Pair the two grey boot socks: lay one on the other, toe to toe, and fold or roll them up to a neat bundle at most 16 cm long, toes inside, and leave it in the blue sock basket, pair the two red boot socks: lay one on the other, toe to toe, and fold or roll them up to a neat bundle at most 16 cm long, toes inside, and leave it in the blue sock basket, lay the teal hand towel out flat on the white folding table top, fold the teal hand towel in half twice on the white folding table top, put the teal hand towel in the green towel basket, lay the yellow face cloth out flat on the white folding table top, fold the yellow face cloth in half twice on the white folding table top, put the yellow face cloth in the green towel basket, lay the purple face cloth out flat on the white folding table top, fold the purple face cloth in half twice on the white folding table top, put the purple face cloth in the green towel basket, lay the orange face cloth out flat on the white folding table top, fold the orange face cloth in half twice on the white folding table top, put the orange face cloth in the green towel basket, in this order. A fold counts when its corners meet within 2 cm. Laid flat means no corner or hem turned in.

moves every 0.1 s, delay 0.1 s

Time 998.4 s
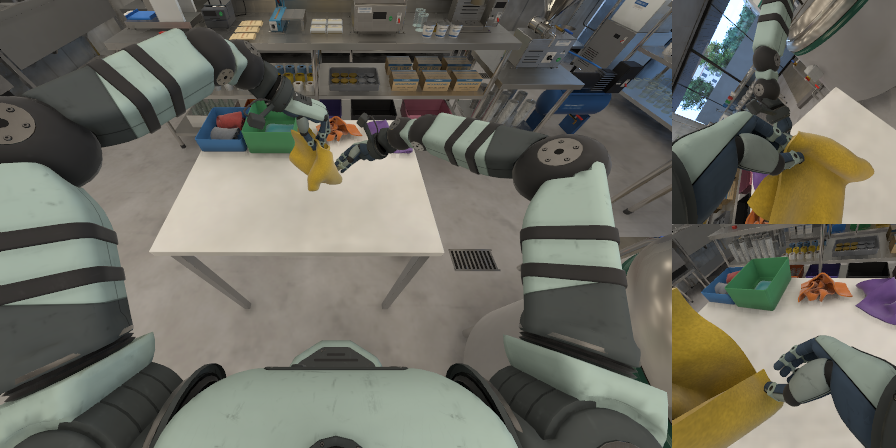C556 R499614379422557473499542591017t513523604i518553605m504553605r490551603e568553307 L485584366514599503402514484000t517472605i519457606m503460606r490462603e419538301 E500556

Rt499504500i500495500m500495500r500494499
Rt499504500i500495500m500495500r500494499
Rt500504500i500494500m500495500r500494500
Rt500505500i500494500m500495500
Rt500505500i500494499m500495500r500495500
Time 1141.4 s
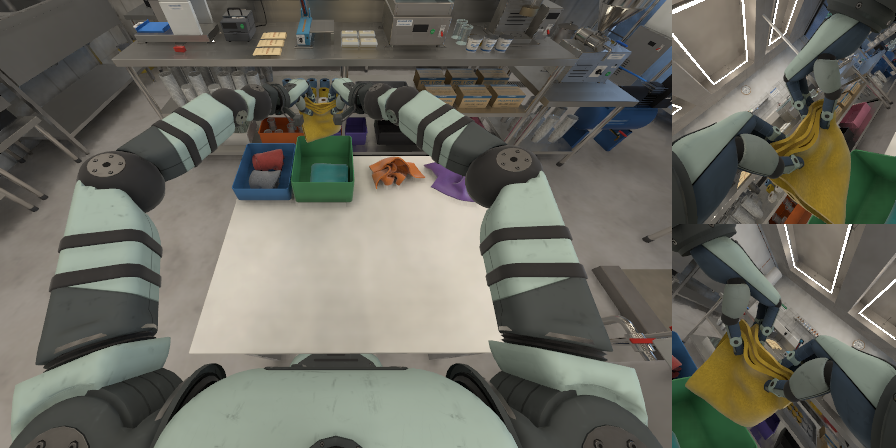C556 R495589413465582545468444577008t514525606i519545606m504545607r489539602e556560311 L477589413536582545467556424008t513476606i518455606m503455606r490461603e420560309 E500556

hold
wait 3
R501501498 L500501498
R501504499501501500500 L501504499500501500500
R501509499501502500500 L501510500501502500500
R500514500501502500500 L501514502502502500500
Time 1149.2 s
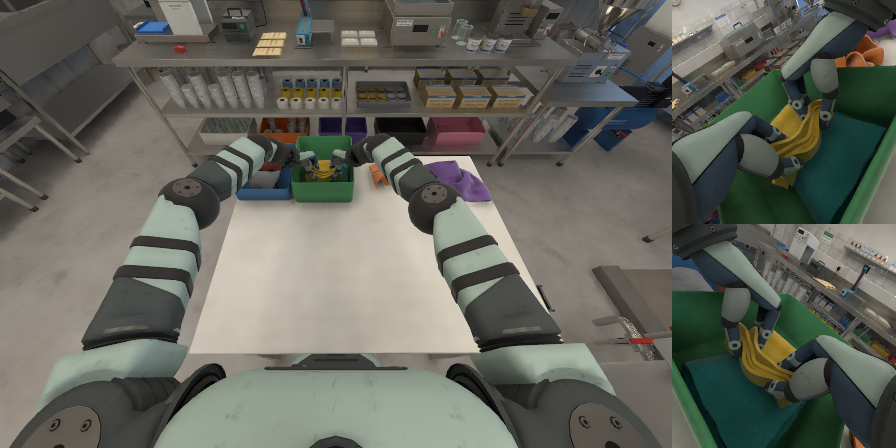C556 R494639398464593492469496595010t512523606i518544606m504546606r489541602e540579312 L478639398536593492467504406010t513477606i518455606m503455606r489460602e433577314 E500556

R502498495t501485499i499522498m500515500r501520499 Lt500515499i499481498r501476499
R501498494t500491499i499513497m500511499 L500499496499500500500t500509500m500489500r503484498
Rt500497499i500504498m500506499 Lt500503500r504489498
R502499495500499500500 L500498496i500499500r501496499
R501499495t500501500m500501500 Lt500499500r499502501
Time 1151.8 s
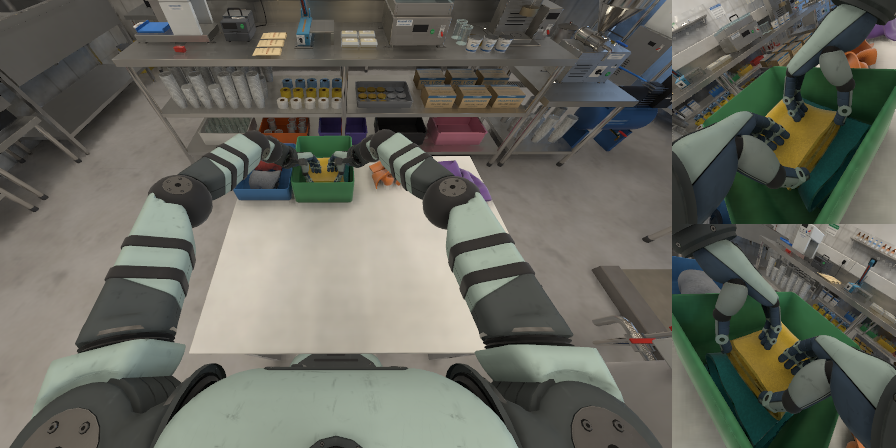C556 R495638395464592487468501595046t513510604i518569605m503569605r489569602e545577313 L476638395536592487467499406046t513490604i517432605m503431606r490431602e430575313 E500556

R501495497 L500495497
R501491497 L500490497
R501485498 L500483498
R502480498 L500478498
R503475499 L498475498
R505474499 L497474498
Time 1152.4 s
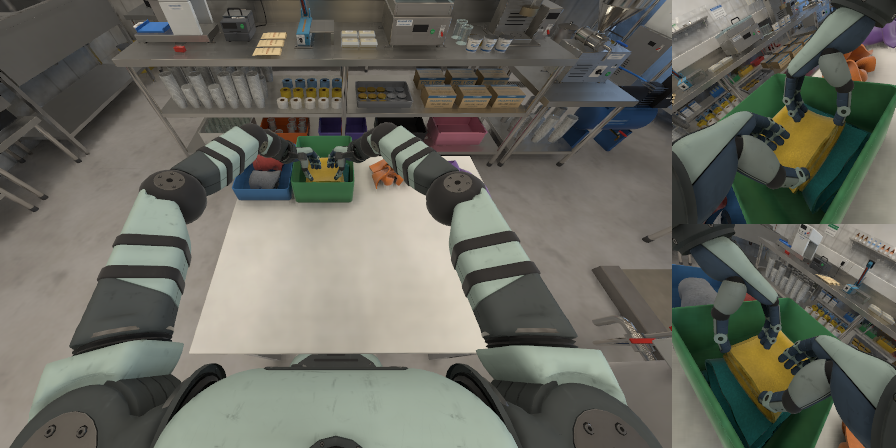C556 R495632395464592487468501595046t513510604i518569605m503569605r489569602e546573313 L477632395536592487467500406046t513490604i517432605m503431606r490431602e429571313 E500556

R506475499 L495475499
R507476499e496491499 L493476500
R507482499e494495499 L494482500
R505488499e494498501 L496488499
hold
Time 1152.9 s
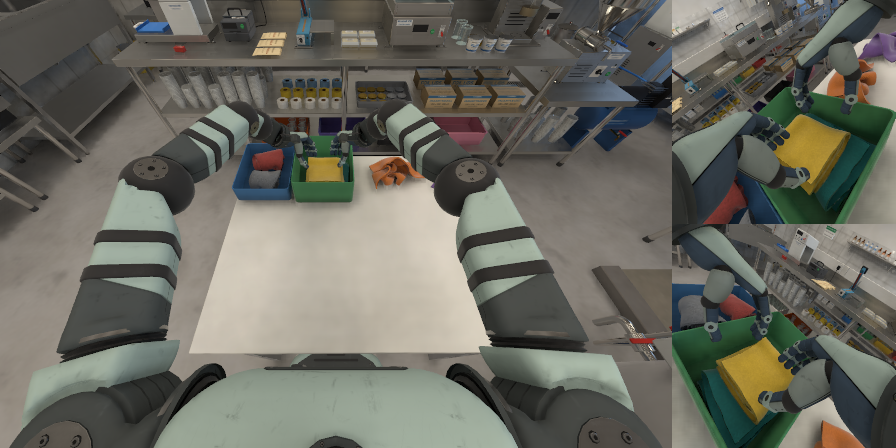C556 R498620396464592488468500595046t513510604i518569605m503569605r489569602e546567313 L474620396536592487467500406046t513490604i517432605m503431606r490431602e428564312 E500556

R501498497
L500499498
hold
B500499500
B500492500
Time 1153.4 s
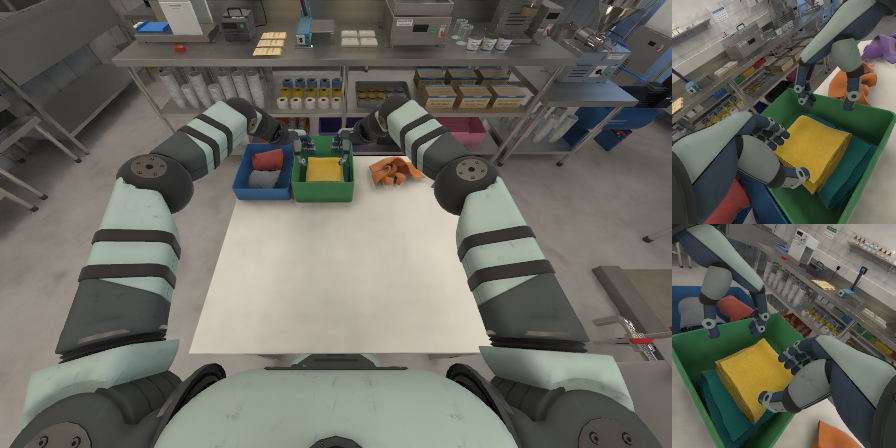C556 R499619396464592487468501595046t513510604i518569605m503569605r489569602e546566313 L473619396536592487467499406046t513490604i517432605m503431606r490431602e428564312 E500556

B500480500
B500466500
B501454499
B501444499
B501440499
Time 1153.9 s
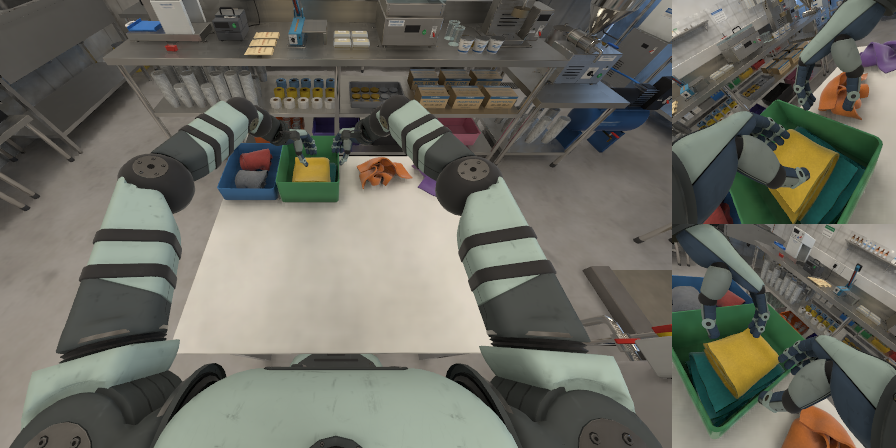C556 R500619396464592487468501595046t513510604i518569605m503569605r489569602e545566313 L474619396536592487467500406046t513490604i517432605m503431606r490431602e427564312 E500556

B500438499
B500442499
B500447499
B501458499
B501471499
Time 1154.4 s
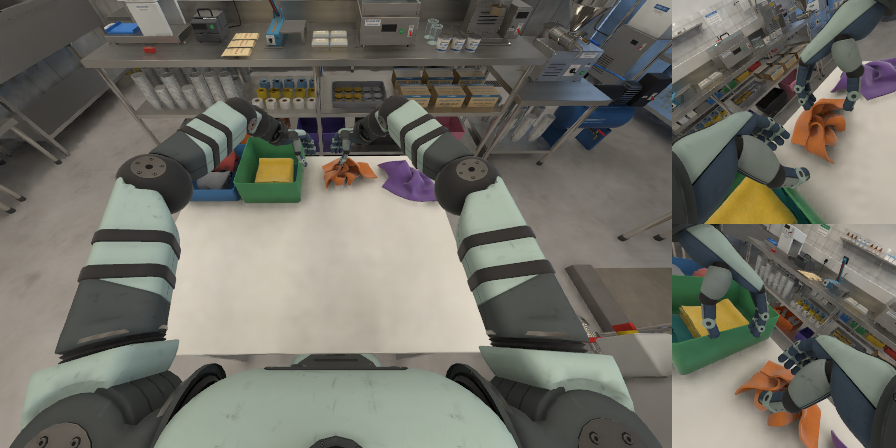C556 R498619396464592487468500595046t513510604i518569605m503569605r489569602e543566313 L473619396536592487467499406046t513490604i517432605m503431606r490431602e425564312 E500556

B500486500
hold
hold
hold
hold
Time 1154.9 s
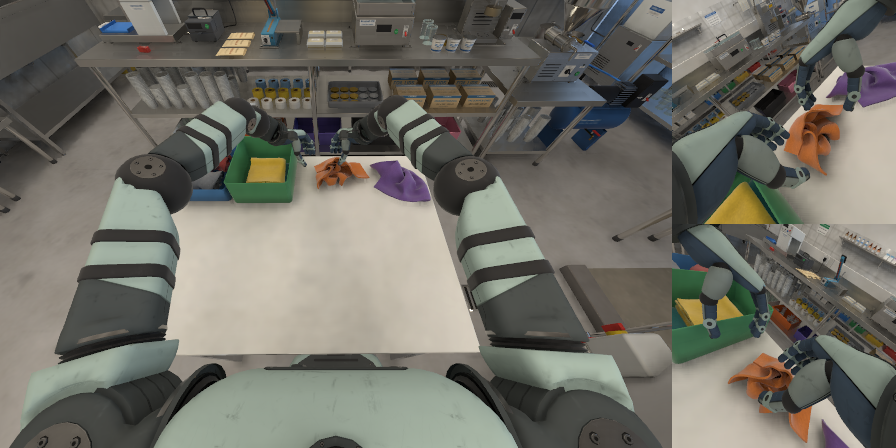C556 R498619396464593487468501595046t513510604i518569605m503569605r489569602e547566313 L473619396536592487467500406046t513490604i517432605m503431606r490431602e429564312 E500556

hold
hold
hold
hold
R504499497501499499500t500498500i500502500m500502500r500503500 L499499493501500501500t500502500i500497500m500498500r500498500
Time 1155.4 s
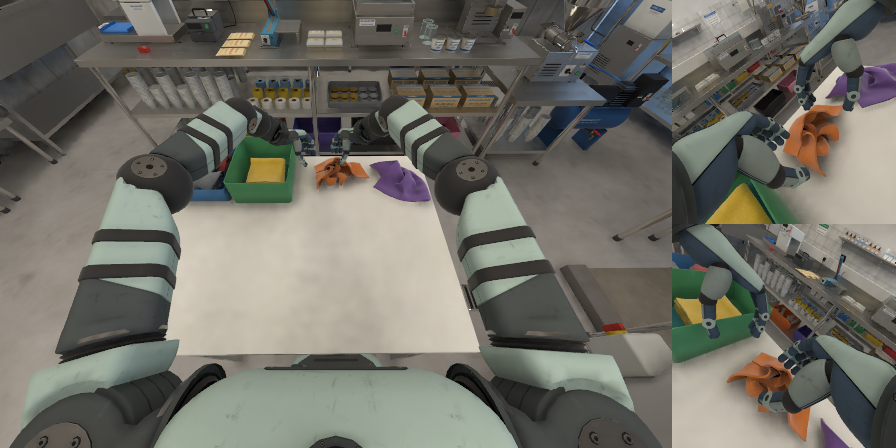C556 R499619396464592487468501595046t513510604i518569605m503569605r489569602e546566313 L473619396536592487467500406046t513490604i517432605m503431606r490431602e428564312 E500556

R510499497501497498500t500494500i500506500m500505500r500506500 L499499487503501502500t500506500i500494500m500494500r500494500
R519499497502493496500t500493500i500507500m500506500r500507500 L497499478505502504500t500509500i500491500m500491500r500491500
R526499496504491494500m500505500 L494500469507503506500t500510500i500490500m500490500r500490500
R532500495505488492500 L492500461509503507500
R536501495505487491500 L492501456510504508500i500497500
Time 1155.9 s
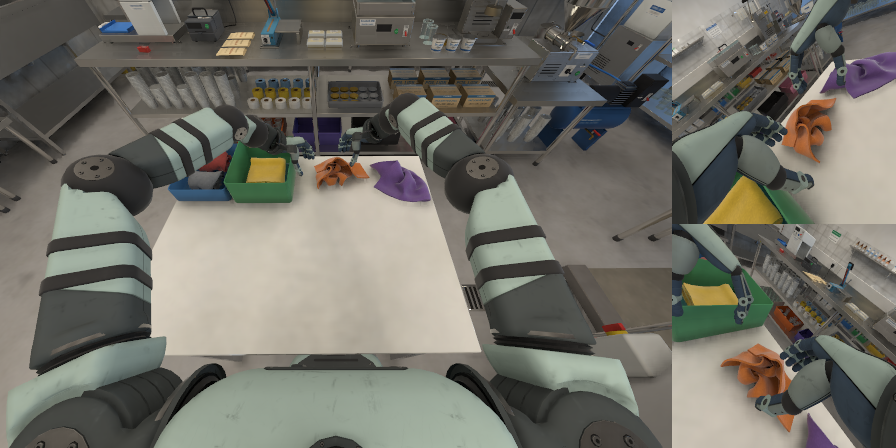C556 R507619396472595488458499591059t513504604i518575605m503575605r489576602e550565312 L471619386529595494464505407066t512499605i517421606m503421606r490421602e416561308 E500556

R539502495505486491500 L491502453511504508500
R540503494505486492500 L490503453511504507500e465501477
R541507493506485494500 L489505453511504504500e465508475
R542510493506485495500 L488507453511505502500e464513471
R542516493506485496500 L487510453511505500500e465517468
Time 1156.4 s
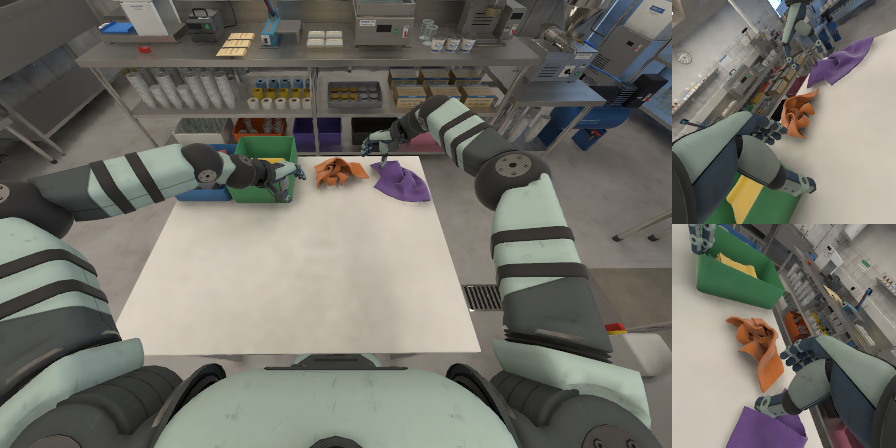C556 R529622394489599492435498576060t513503604i518576605m503576605r489576602e561562311 L465621363519597513457520412070t512502605i517419606m503419606r490419602e394559295 E500556

R542520492506485496500 L486512453511504500500
R539522492506486496500 L487512456511503500500
R534520492505488497500 L489510463509503500500
R525515494504491498500 L491508473506503500500
R515510496502495498500 L495505484504502500500
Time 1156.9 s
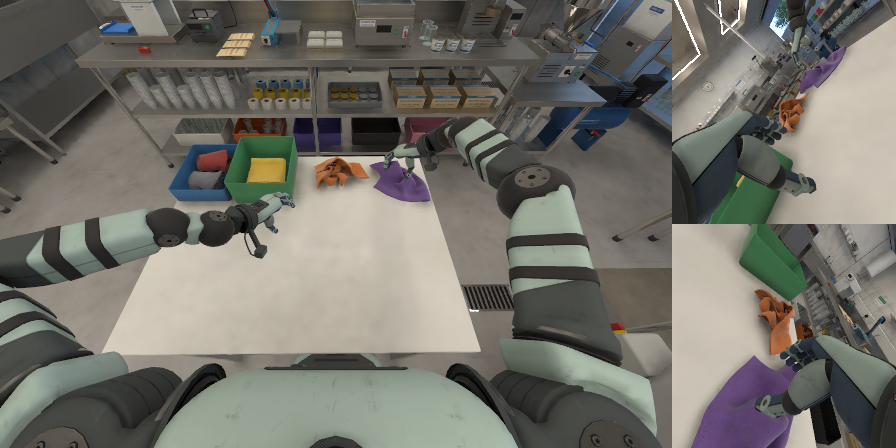C556 R549632391496600501418496558060t513503604i518576605m503576605r489576602e571567309 L458627343519594530451535420070t512502605i517419606m503419606r490419602e377569277 E500556

R507504498501498499500 L498503492
R502501498
hold
hold
hold
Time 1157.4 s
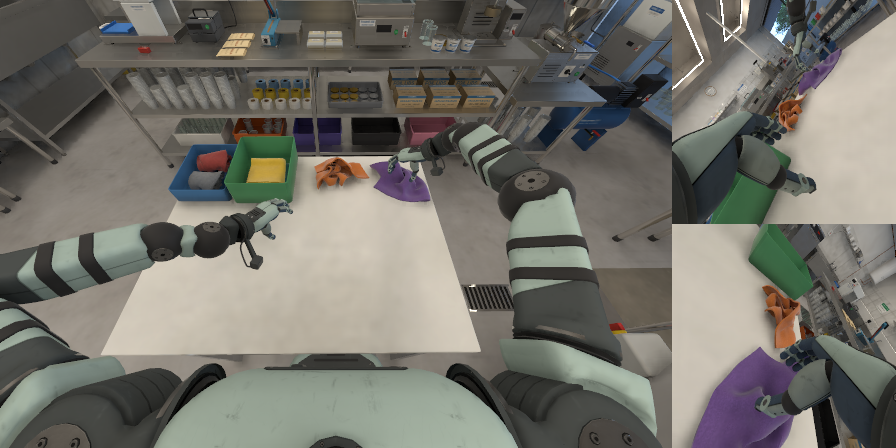C556 R551634391497600502417497555060t513503604i518576605m503576605r489576602e573569309 L457628340520593532450537422070t512502605i517419606m503419606r490419602e375571272 E500556

hold
R500499499
R500499500 L501499500
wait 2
R500499498
hold
R500501497
